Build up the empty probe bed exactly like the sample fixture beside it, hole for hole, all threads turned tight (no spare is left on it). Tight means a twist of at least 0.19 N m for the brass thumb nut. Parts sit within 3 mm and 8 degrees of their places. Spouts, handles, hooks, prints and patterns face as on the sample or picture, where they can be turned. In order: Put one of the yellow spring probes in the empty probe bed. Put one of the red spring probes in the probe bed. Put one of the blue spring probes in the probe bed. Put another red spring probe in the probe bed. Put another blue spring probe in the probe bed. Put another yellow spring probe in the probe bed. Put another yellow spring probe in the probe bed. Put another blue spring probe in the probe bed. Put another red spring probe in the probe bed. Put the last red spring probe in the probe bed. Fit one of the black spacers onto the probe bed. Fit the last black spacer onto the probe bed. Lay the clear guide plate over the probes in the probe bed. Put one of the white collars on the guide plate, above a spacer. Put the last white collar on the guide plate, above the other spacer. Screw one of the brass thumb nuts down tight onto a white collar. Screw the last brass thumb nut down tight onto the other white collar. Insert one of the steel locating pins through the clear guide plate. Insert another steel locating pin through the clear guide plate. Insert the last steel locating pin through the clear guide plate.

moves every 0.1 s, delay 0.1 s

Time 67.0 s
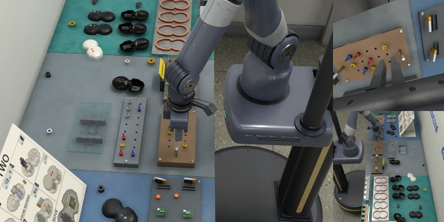C547 R506749460500600500493500400013e542617482

R452498492
R456499493
R461500494
R467503495
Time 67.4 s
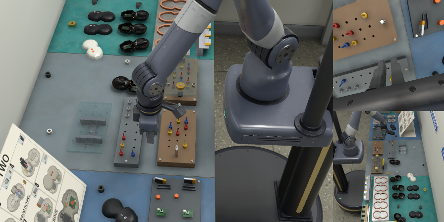C547 R486749457500600500493500400013e532622480

R473507496
R482511498
R490513499499500501500
R496511500
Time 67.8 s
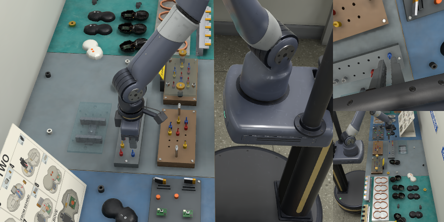C547 R475753455500600500493500400013e524627478

R499507501
R500504501
hold
hold
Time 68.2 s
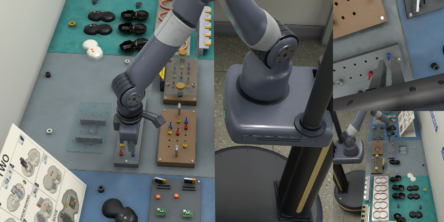C547 R474756455500600500493500400013e521630477

hold
R501503501
R501507501
R501509501
R501510501
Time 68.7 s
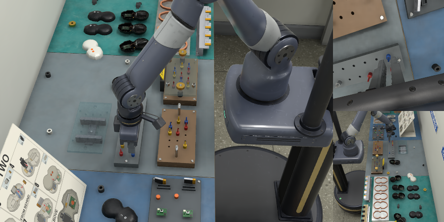C547 R474758455500600500493500400013e521630477

R501509501
R501506501
R501503501
hold
